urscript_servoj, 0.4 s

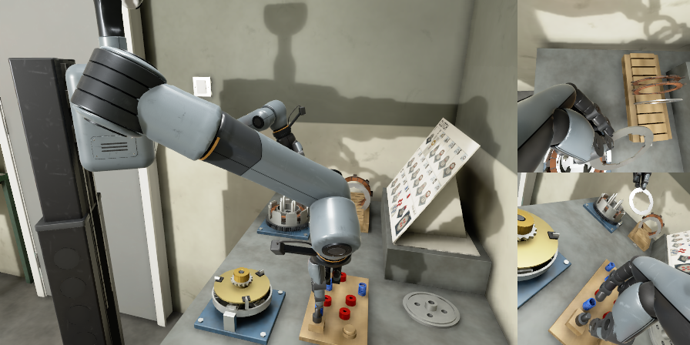R joints 30 99 -59 99 140 -46 -85, 438 -432 94, 1 0 -100, 40 92 0, 13, tips 17 26 124, 25 67 125, 6 43 75, -13 40 67. L joints 30 31 -33 111 33 -91 140, 604 82 190, 31 -71 -64, -24 -70 67, 0, tips 17 -41 123, 24 -53 125, 6 -53 123, -13 -42 57. Torso joints 715. Base. Camera 194 -963 524, 22 93 -30, 97 -23 -1
servoj([0.5248, 1.7217, -1.0226, 1.7357, 2.4408, -0.8062, -1.4768]) # right
rq_move(221) # right
set_thumb([0.017, 0.026, 0.124]) # right
set_index([0.025, 0.067, 0.125]) # right
set_middle([0.006, 0.043, 0.075]) # right
set_ring([-0.013, 0.040, 0.067]) # right
servoj([0.5198, 0.5397, -0.5739, 1.9298, 0.5830, -1.5963, 2.4507]) # left
rq_move(255) # left
set_thumb([0.017, -0.041, 0.123]) # left
set_index([0.024, -0.053, 0.125]) # left
set_middle([0.006, -0.053, 0.123]) # left
set_ring([-0.013, -0.042, 0.057]) # left
set_torso([0.715])
set_base([0.000, 0.000, 0.0000])

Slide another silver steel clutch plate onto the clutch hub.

servoj([0.5254, 1.7182, -1.0233, 1.7323, 2.4386, -0.8065, -1.4765]) # right
set_index([0.026, 0.067, 0.125]) # right
servoj([0.2603, 0.4937, -0.3002, 2.0688, 0.9341, -1.6822, 2.4929]) # left
set_thumb([0.022, -0.069, 0.109]) # left
set_index([0.023, -0.036, 0.117]) # left
set_middle([0.006, -0.041, 0.116]) # left
set_base([0.000, 0.000, 0.0001])
